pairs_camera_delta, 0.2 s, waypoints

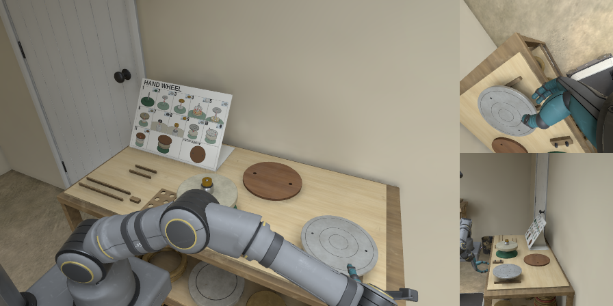R 264 278 656, 23 -34 91, -7 93 37, 35, tips 13 16 104, 18 63 105, 4 63 105. Base. Camera 701, 2 -84 -55

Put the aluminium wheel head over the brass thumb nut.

position x=-1 y=+30 z=+20 rotation rx=+0.0 ry=+0.0 rz=+0.0 grip=-14 thumb thumb_x=+0 thumb_y=+7 thumb_z=-1 index index_x=+0 index_y=-6 index_z=-1 middle middle_x=+0 middle_y=-4 middle_z=-1 | base forward=+0 left=+1 turn_left=+0.0
